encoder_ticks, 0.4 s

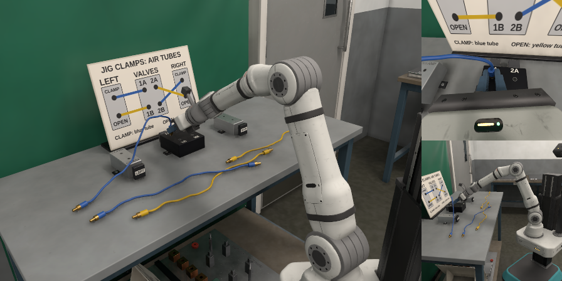R joints 57 19 101 69 16 -79, 476 -540 77, 64 -52 -57, -63 -77 0, 13. Torso joints 283. Base. Camera 348 659 598, -1 -90 -43, -100 2 -3
2698,2266,3200,2837,2226,1152,13,283,0,0,2048

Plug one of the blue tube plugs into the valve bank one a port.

2696,2283,3199,2835,2224,1150,0,283,0,0,2048
